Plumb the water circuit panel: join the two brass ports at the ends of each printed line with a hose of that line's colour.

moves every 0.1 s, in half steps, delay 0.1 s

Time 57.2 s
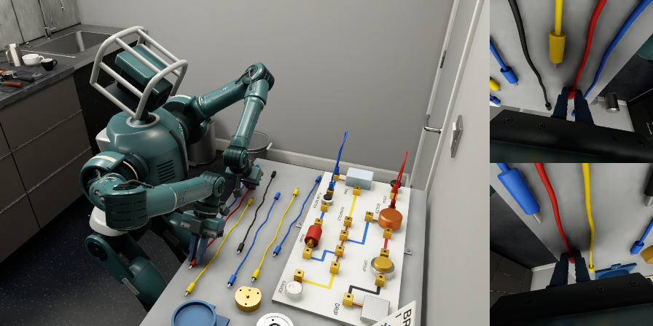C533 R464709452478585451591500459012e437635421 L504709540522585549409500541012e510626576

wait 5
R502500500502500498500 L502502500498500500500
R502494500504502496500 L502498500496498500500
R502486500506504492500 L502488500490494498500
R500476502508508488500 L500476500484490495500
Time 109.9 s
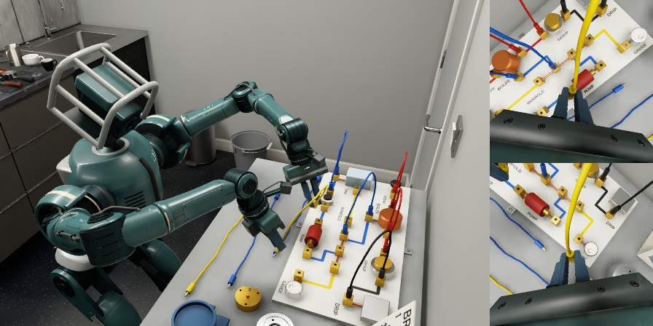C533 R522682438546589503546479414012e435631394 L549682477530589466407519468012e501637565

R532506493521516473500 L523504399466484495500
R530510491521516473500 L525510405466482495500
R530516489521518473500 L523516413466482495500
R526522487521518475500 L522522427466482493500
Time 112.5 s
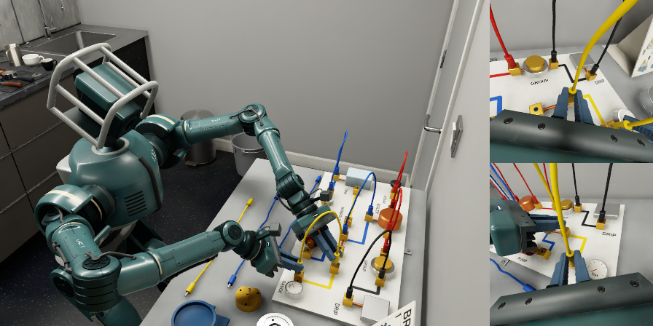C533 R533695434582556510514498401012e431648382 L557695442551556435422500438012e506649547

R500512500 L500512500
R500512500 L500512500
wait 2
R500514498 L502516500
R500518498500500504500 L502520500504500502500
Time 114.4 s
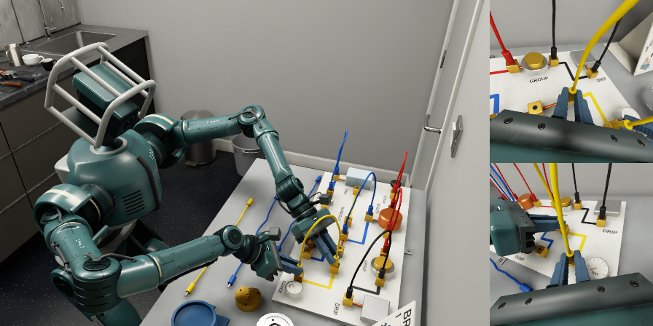C533 R533697434582556511514499401012e431650382 L557697442551556435422500438012e506650546

R500536492498502510500 L506540506510498506500
R500524494500502508500 L506528504508498504500
R500514496500502506500 L504516502504498504500
R500504498500502502500 L502504502502498502500
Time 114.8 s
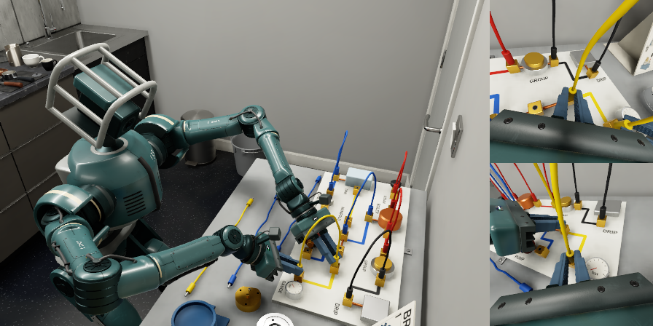C533 R533697434582557511514498401012e431650382 L557698442551556435422500438012e506650547

R500498500 L500496500
R500494502500500500500 L500492500500500500500
hold
R500492502
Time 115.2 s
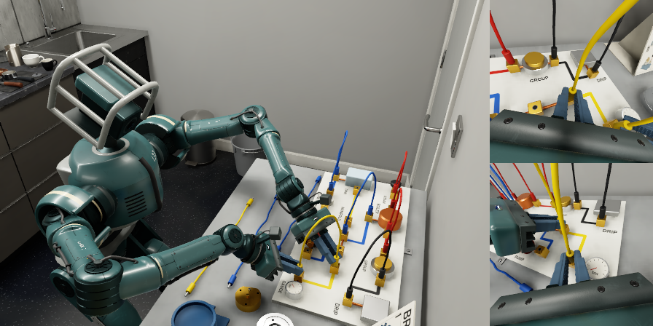C533 R533697434581557511514498401012e431650382 L557697442551557436422500438012e506650547

hold
hold
R498498500500500500500 L498498500500500500500
hold
hold
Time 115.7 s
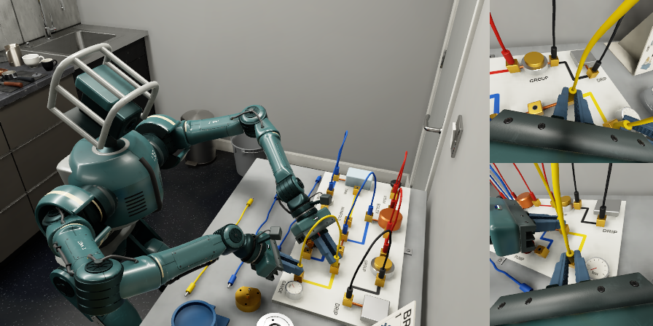C533 R533697434581558510514498401012e431650382 L557697442551558436422500438012e506649547

hold
R500496500500500498512 L500496500498500498512
R500494500 L500494500
R498500500
R498506500
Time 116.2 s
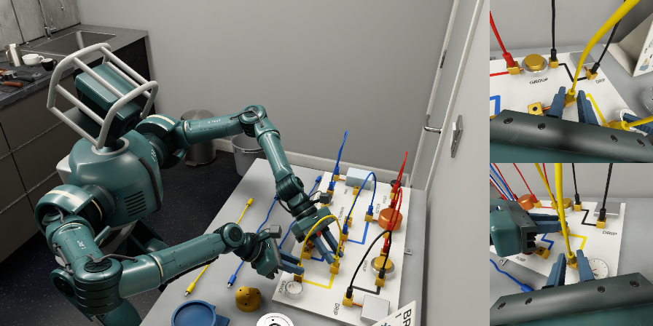C533 R533696434582557510514498401024e431649382 L557696442552556436422500438024e506649547

R494504498498498504500 L498504506504502502500
R488498498496496506500 L494498510508502502500
R480488497494494510500 L487488518514506502500
R474482497490492516500 L483482523518510503500
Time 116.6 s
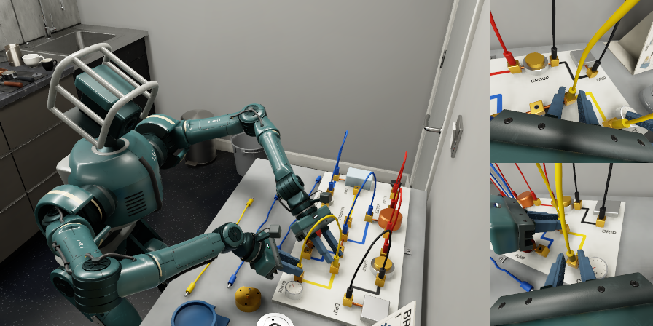C533 R532696434580559511515497401024e430648382 L557696443551559437421501438024e506648547

R472474497483488519500 L483474527524512503500
R474470499481484523500 L481468529530514505500
R476466501481484525500 L479464533532516505500
R476466503479484525500 L479466537534518505500
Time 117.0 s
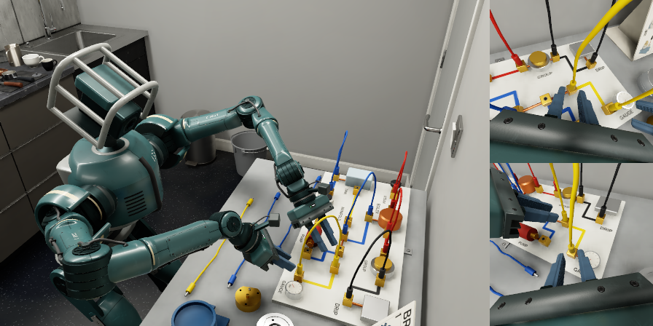C533 R526690433569572510526488404024e428638385 L552690449543572445415510448024e504641550

R472468505479482527500 L477470545534518505500
R468474503479482527500e507468524 L472474555534518505500
R464480503479482527500 L470480567534516505500
R460488503479482527500 L466486575536516505500
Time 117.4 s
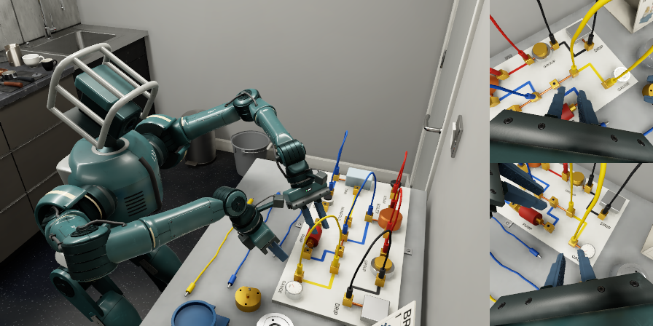C533 R521684434554584506539481410024e429633388 L548684458534584458410517461024e502637552

R458494503479482527500 L464494579536516505500
R456498501479484527500 L463500585534516505500
R454500503479484527500 L463504589534516505500
R454504503479484527500 L463504589534518505500e485480536
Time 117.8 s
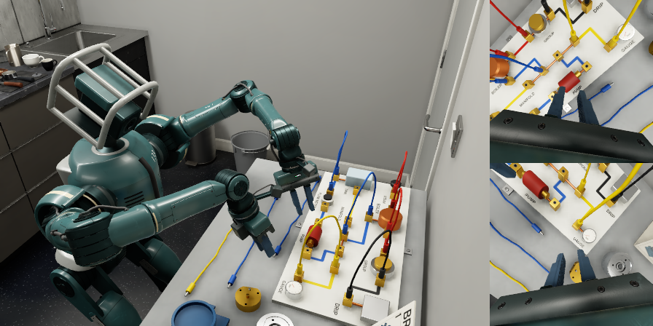C533 R511682435535594498555478419024e430628392 L540682475527594477405522477024e500632559

R454506501477482525500 L463506589536518505500
R456510501479482527500 L465510589536516505500
R456514501479484527500 L467516587534516505500
R458518501479484527500 L469520585534516505500
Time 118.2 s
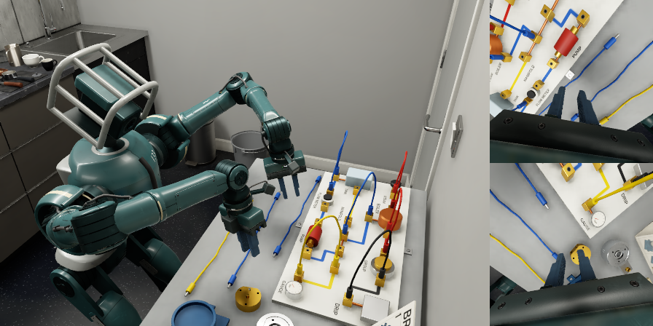C533 R500684435515598485570479432024e433625398 L530683497521598501402521498024e496629569

R462520501479484527500 L471522581534516505500
R466524499479484527500e521494529 L476524575536516505500
R472528497479484527500 L484528568536516505500
R476530495479482527500 L490532560534516505500
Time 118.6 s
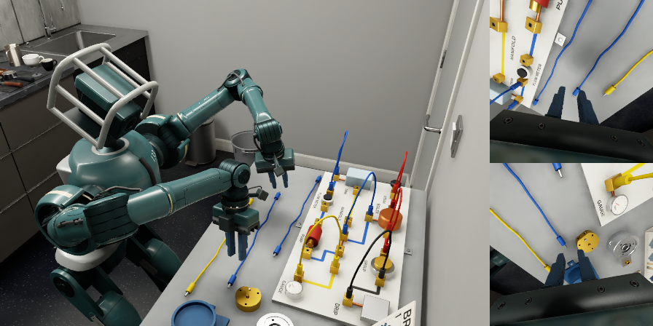C533 R492688435498595470582484445024e438624403 L525688514519595524402515515024e495629573

R484532495479482527500 L498534548534516505500e504500488
R490534496479484525500 L503536536534518505500
R496532496481486523500 L505532524530516505500
R498528496485488520500 L505528516526512505500
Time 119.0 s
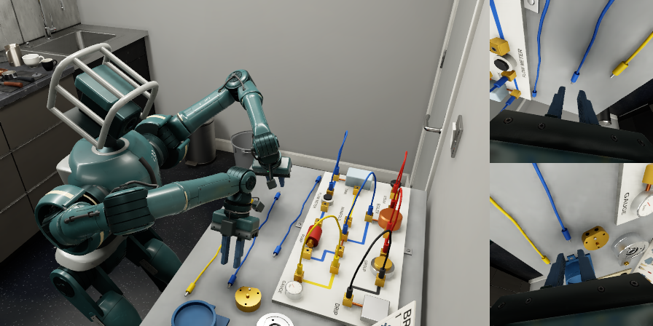C533 R489694434486589456589493456024e444626409 L524695523519589542404507529024e496630571

R500520498490490514500 L504520508518508503500
R500512498494494510500 L500514502512506500500
R500506500496496504500
L500502500
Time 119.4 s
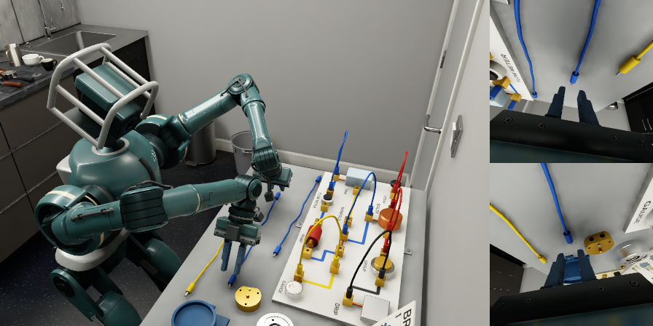C533 R489699434479582447593500463024e449630414 L525700525521582554407500536024e498631565

R500500500500500500500
hold
hold
hold
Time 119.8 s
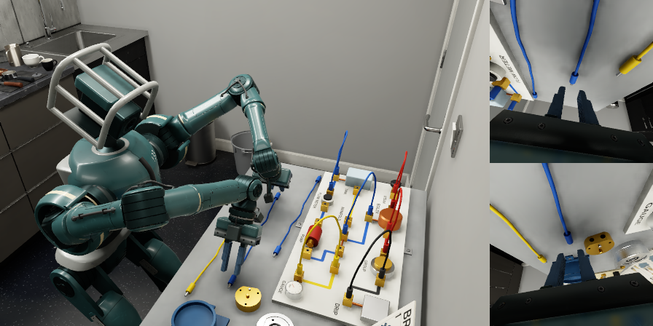C533 R489699434479582447593500464024e449630414 L525700525521582553407500536024e498631565

R502506502 L500508500
R504514506 L500516500
R506522508 L502522500
R506526506 L502526500
R504526504 L500524498
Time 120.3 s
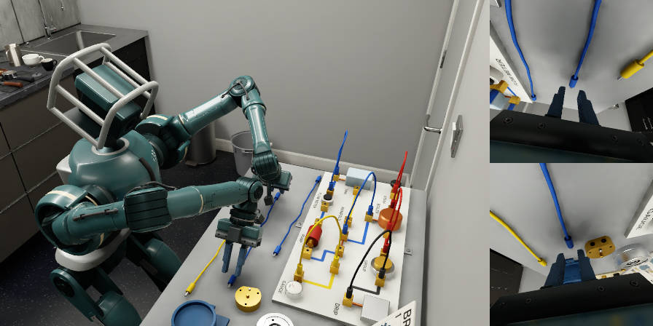C533 R490702435479582447593500464024e450631415 L525703525521582554407500536024e499632565

R500522502 L498520500
R500518502 L500516500
R500516500 L500514500
R500514500 L500512500
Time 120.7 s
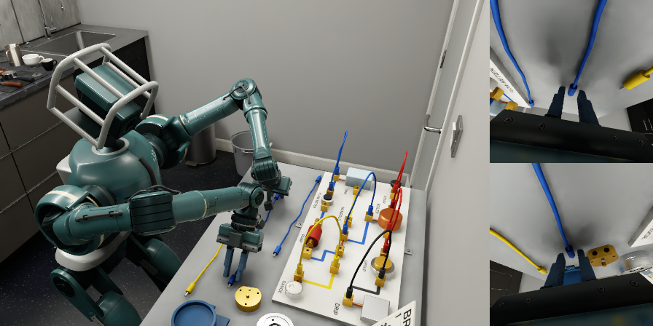C533 R490707436479582447593500463024e452634415 L525707525521582554407500536024e500634564

R500510500 L500508500
L500504500
hold
L500504500500500502500
